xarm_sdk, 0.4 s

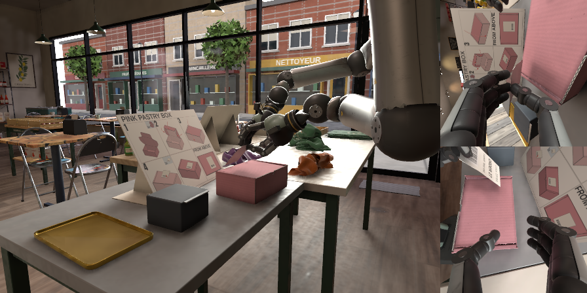R 559 -20 939, 2 65 -76, 98 11 13, 47, tips 0 -33 145, 23 31 147, 0 32 147, -23 32 147. L 451 128 968, 85 15 -50, -49 -8 -87, 0, tips 0 3 140, 23 -15 147, 0 -10 144, -23 -15 147. Base. Camera -103 805 1115, 70 -70 -17, -71 -71 -1
right.set_servo_cartesian([559.2, -19.7, 938.9, 170.3, -39.8, 102.9])
right.set_gripper_position(319)
right.move_thumb(0.0, -33.4, 144.6)
right.move_index(23.0, 31.5, 146.6)
right.move_middle(0.0, 31.6, 146.9)
right.move_ring(-23.0, 31.7, 147.0)
left.set_servo_cartesian([451.3, 128.3, 967.8, -119.8, 0.5, -80.3])
left.set_gripper_position(0)
left.move_thumb(0.0, 3.0, 140.4)
left.move_index(23.0, -14.9, 146.7)
left.move_middle(0.0, -10.3, 144.0)
left.move_ring(-23.0, -14.6, 147.0)
base.move(0.0, 0.0, 0.0)

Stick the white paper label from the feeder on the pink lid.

right.set_servo_cartesian([566.3, -25.4, 932.3, 170.3, -39.6, 102.8])
right.set_gripper_position(323)
right.move_thumb(0.0, -34.3, 144.7)
right.move_middle(0.0, 31.0, 146.8)
right.move_ring(-23.0, 31.8, 147.0)
left.set_servo_cartesian([471.4, 50.3, 968.7, -123.3, -0.1, -82.5])
left.move_thumb(0.0, -2.0, 137.5)
left.move_index(23.0, -14.8, 146.8)
left.move_middle(0.0, -2.7, 140.9)
left.move_ring(-23.0, -14.5, 147.0)
